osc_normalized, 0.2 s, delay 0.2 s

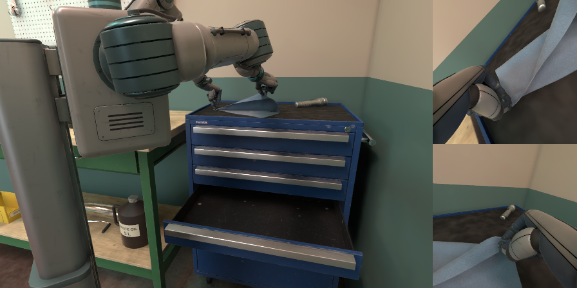R 666 290 477, 26 50 -82, 97 -12 23, 0, tips 17 47 120, 16 61 122, 7 34 72, -8 29 64, -17 31 56. L 548 499 404, 13 4 -99, -94 -33 -13, 0, tips 14 -42 121, 18 -49 119, 7 -33 71, -8 -29 64, -17 -31 57. Camera -15 -597 606, 43 85 -30, 89 -46 -2

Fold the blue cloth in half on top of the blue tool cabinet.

[-0.009, -0.009, -0.015, -0.006, 0.018, -0.007, 1.00, 0.000, 0.000, 0.000, 0.000, 0.000, 0.000, 0.000, 0.000, 0.000, 0.000, 0.000, 0.000, 0.000, 0.000, 0.000, 0.000, 0.000, 0.000, 0.000, 0.000, 0.000, 1.00, 0.000, 0.000, 0.000, 0.000, 0.000, 0.000, 0.000, 0.000, 0.000, 0.000, 0.000, 0.000, 0.000, 0.000, 0.000]
